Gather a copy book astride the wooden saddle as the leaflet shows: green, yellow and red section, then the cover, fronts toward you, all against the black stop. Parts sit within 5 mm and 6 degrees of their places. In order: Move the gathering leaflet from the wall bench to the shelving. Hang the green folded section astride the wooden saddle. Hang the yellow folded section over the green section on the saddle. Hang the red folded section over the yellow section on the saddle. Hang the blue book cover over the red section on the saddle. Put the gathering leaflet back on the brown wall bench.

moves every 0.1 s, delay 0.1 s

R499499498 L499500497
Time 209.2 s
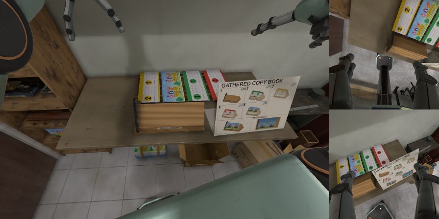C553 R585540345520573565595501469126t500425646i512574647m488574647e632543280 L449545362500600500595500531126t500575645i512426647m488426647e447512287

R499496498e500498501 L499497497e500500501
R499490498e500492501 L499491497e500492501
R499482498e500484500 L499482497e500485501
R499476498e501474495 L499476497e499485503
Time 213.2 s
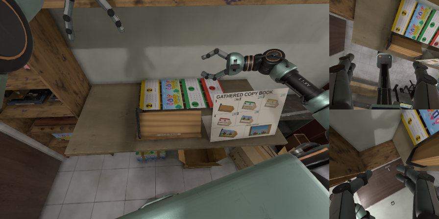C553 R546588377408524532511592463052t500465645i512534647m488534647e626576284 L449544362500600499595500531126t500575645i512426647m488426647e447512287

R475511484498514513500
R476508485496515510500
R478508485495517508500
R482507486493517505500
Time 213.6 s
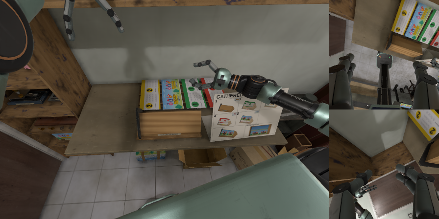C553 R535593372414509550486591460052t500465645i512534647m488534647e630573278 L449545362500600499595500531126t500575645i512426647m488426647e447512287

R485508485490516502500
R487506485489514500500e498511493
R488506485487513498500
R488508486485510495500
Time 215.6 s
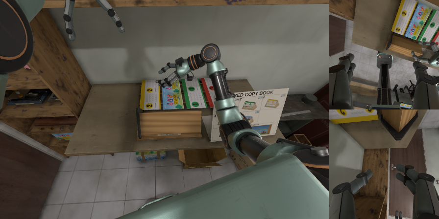C553 R498601376415552508495507400052t500465645i512534647m488534647e568610305 L449545362500600499595500531126t500575645i512426647m488426647e448512286

hold
hold
hold
hold
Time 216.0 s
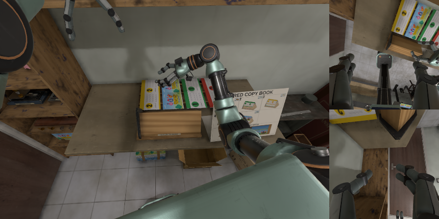C553 R497601376415552508495507400052t500465645i512534647m488534647e567610305 L449544362500600499595500531126t500575645i512426647m488426647e448512287

hold
R499498498
hold
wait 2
R500499498488507501500
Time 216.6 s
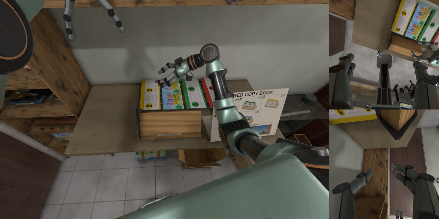C553 R497601376415552508495507400052t500465645i512534647m488534647e567610305 L449544362500600499595500531126t500575645i512426647m488426647e448512287

R500499498474516502500
R499499499465522503500
R499499499460525504500
R500498498457526504500
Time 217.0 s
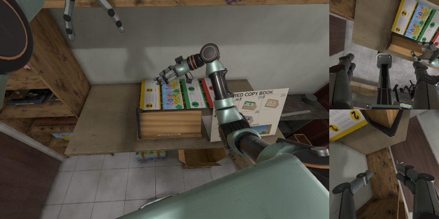C553 R497601376415552508475474406052t500465645i512534647m488534647e567610305 L449544362500600499595500531126t500575645i512426647m488426647e448512287

R500499498456527504500
R499499498456527504500
R499499498457526504500
R500498498456527504500
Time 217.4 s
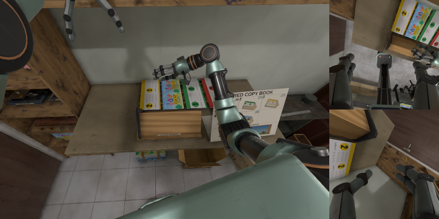C553 R497601376415552508450425456052t500465645i512534647m488534647e567610305 L449545362500600499595500531126t500575645i512426647m488426647e448512287

R500499499456527504500
R499499499457526504500
R499499498457527504500
R499499498457527504500
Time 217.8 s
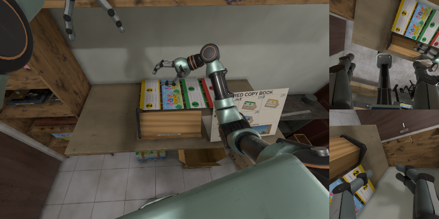C553 R497601376415552507453418531052t500465645i512534647m488534647e567610305 L449544362500600499595500531126t500575645i512426647m488426647e448512287

R500499498457527504500
R500498498456527504500
R500499499457526504500
R499499499456527504500
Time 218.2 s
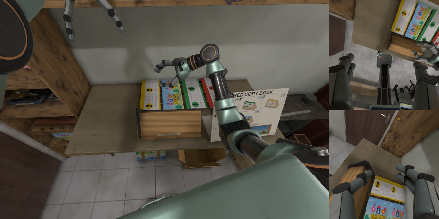C553 R497601376415552508482456588052t500465645i512534647m488534647e567610305 L449544362500600499595500531126t500575645i512426647m488426647e448512287

R499499498457527504500
R499498498462524503500
R500499498469519503500
R499498498482511502500
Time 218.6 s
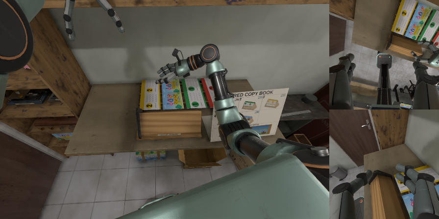C553 R497601376415552508520517597052t500465645i512534647m488534647e567610305 L449545362500600499595500531126t500575645i512426647m488426647e448512286

hold
hold
R500499499
hold
B499497501
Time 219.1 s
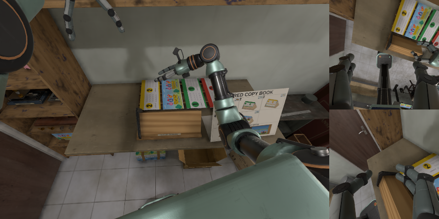C553 R497601376415552508529533590052t500465645i512534647m488534647e567610305 L449544362500600499595500531126t500575645i512426647m488426647e448512287

B497491502
B494485503
R503499498 B492479504
B489472506
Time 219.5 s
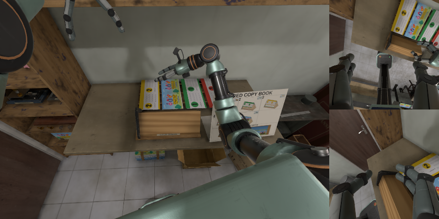C553 R498601376415552508529532590052t500465645i512534647m488534647e569610305 L450545362500600499595500531126t500575645i512426647m488426647e449512286

B487466507
B485460508
B484457509
B482452510
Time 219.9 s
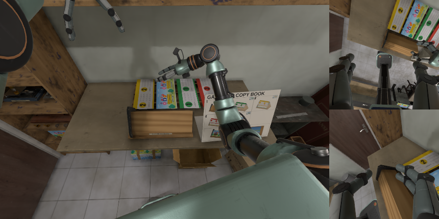C553 R498601376415552508529532590052t500465645i512534647m488534647e568610305 L449544362500600500595500531126t500575645i512426647m488426647e448512287

B481448511
B480444512
B478440513
B477437513
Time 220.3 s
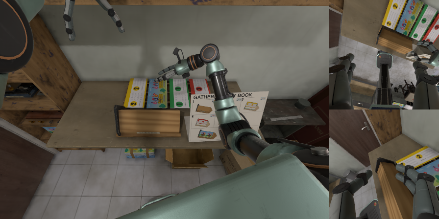C553 R497601376415552508528532590052t500465645i512534647m488534647e568610305 L449545362500600499595500531126t500575645i512426647m488426647e448512287

B476434513
B476434514
B475432515
B475433514
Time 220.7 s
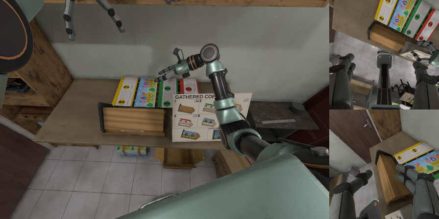C553 R497601376415552508528532590052t500465645i512534647m488534647e567610305 L449544362500600499595500531126t500575645i512426647m488426647e448512287

B475432514
B476433514
B476435513
B476436513
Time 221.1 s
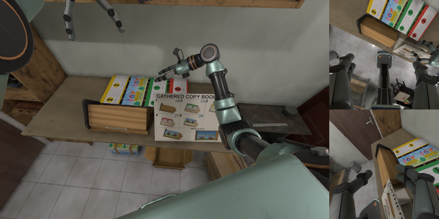C553 R497601376415552508528532590052t500465645i512534647m488534647e567610305 L449544362500600499595500531126t500575645i512426647m488426647e447512287

B477438513
B479443512
B480445512
B482450511
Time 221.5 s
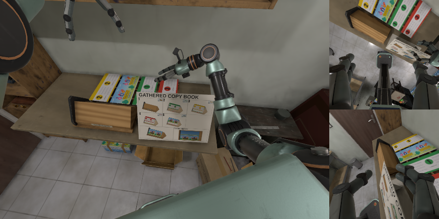C553 R497601376415552508528532590052t500465645i512534647m488534647e567610305 L449544362500600499595500531126t500575645i512426647m488426647e447512287

B483454509
B485459509
B487464508
B489470506
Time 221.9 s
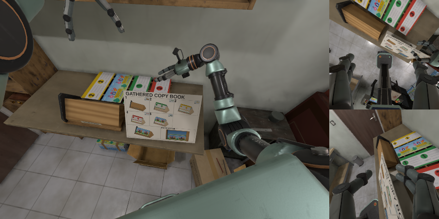C553 R497601376415552508528532590052t500465645i512534647m488534647e566610305 L449545362500600499595500531126t500575645i512426647m488426647e447512287

B490475505
B493482504
B495488503
hold
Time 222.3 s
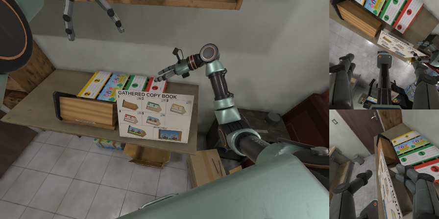C553 R497601376415552508528532590052t500465645i512534647m488534647e566610305 L449544362500600499595500531126t500575645i512426647m488426647e446512287

hold
hold
hold
hold
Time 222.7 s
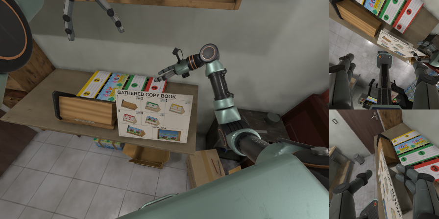C553 R497601376415552508528532590052t500465645i512534647m488534647e567610305 L449545362500600499595500531126t500575645i512426647m488426647e448512287

hold
hold
hold
hold
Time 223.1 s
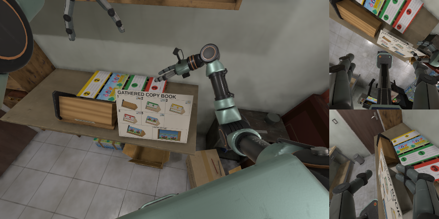C553 R497601376415552508528532590052t500465645i512534647m488534647e567610305 L449544362500600499595500531126t500575645i512426647m488426647e447512286

R494506502497497500500
R490513505494494500500
R486519508492491500500
R484522509491490501500
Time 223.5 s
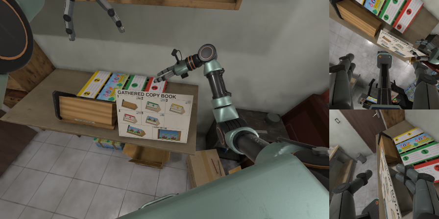C553 R495604377415552502524536590052t500465645i512534647m488534647e564609307 L449544362500600499595500531126t500575645i512426647m488426647e448512287

R485523506492491501500
R488522502493492500500
R492520496496495499500
R495518491
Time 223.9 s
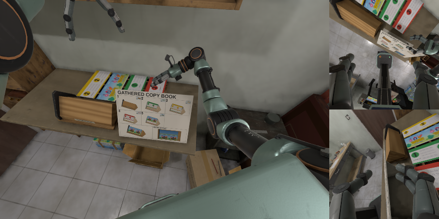C553 R490614380415550483511548587052t500465645i512534647m488534647e555603313 L449545362500600499595500531126t500575645i512426647m488426647e448512286

R498517489500500500500
R499514489t500504501i500495500m500495500
R499514490t500512501i500488500m500488500
R499513491t500512500i500488500m500488500
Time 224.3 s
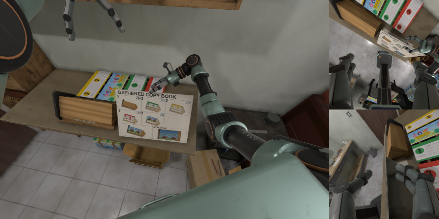C553 R488622377415550481509549586051t500466645i512533647m488533647e554606310 L449544362500600499595500531126t500575645i512426647m488426647e448512286

R499511492t500505499i500496499m500496499
R499510492t500516494i500487496m500487496
Rt500506499i500496499m500496499
Rt500512497i500490498m500490498
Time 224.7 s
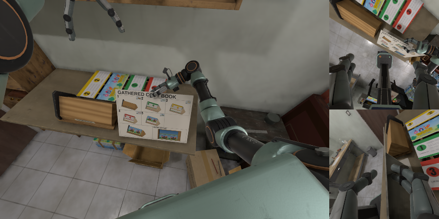C553 R488628373415550481510549586026t500479644i512521646m488521646e555609307 L449545362500600499595500531126t500575645i512426647m488426647e448512286

Rt500494503i500504502m500504502
Rt500500503i500499502m500499502
Ri500499502m500499502
Rt500504500i500496500m500496500
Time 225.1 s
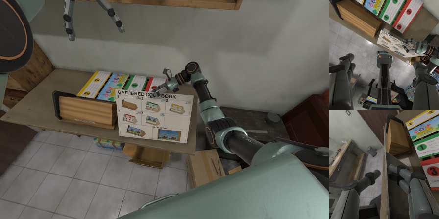C553 R488628373415550481510549587019t500482645i512518646m488518646e555609307 L449544362500600499595500531126t500575645i512426647m488426647e448512287

R500499498t500506500i500495500m500495500
Rt500506500i500495500m500495500
Rt500505500i500495500m500495500
Rt500505500i500497500m500494500
